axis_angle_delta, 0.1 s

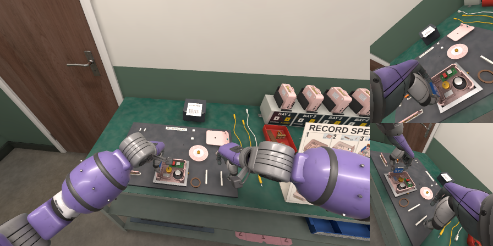R 388 -103 135, 1 0 -100, 89 45 0, 26, tips 15 18 125, 15 75 125, 6 44 74, -10 40 66. L 421 129 77, -11 0 -99, -99 4 11, 21, tips 15 -22 124, 15 -72 125, 7 -45 63, -10 -43 56. Base. Head 5 45. Camera 104 6 622, 71 6 -70, 8 -100 0

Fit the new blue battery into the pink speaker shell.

right position: 0.0 0.0 0.0; gripper: 2.7; thumb: 0.0 0.0 0.0; index: 0.0 0.0 0.0; middle: -0.1 0.0 -0.1; ring: 0.0 0.0 -0.1
left position: -0.3 -0.2 -1.6; rotation: -0.11 0.97 -0.21 0.2; gripper: 0.5; thumb: 0.2 -2.2 -0.6; index: 0.4 2.1 -0.5; middle: 0.0 0.0 0.0; ring: 0.0 0.0 0.0
base: 0.0 0.0 0.0
